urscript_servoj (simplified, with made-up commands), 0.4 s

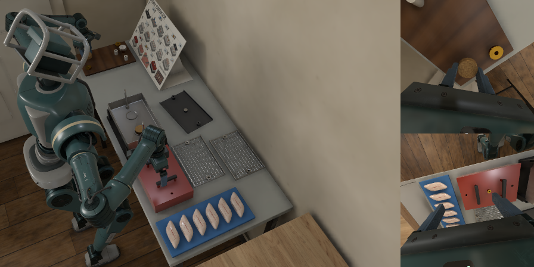R joints 51 102 -35 133 -73 96 -144, 270 -375 1030, 0 0 -100, 0 100 0, 110. L joints 78 103 -97 99 90 -70 -60, 279 579 853, 0 0 -100, -82 -57 0, 42. Torso joints 378. Base. Camera -24 -1195 2319, 31 55 -78, 89 -46 3
right: servoj([0.8891, 1.7827, -0.6175, 2.3300, -1.2788, 1.6806, -2.5125])
right: rq_move(0)
left: servoj([1.3579, 1.8030, -1.7015, 1.7238, 1.5633, -1.2291, -1.0395])
left: rq_move(157)
set_torso([0.378])
set_base([0.000, 0.000, 0.0000])

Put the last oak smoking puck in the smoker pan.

left: servoj([1.3578, 1.8065, -1.5732, 2.0442, 1.5087, -1.3635, -0.8275])
left: rq_move(162)
